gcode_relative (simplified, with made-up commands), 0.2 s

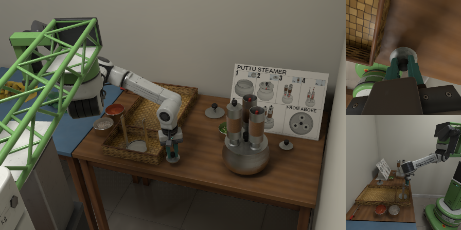R 586 -219 63, 0 0 -100, 29 -96 0, 20. Base. Camera -739 -492 1249, 80 15 -59, 13 -99 -8

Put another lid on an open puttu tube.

G91 G1 X3.8 Y-6.4 Z45.7 A0.0 B0.0 C0.0 S1.4
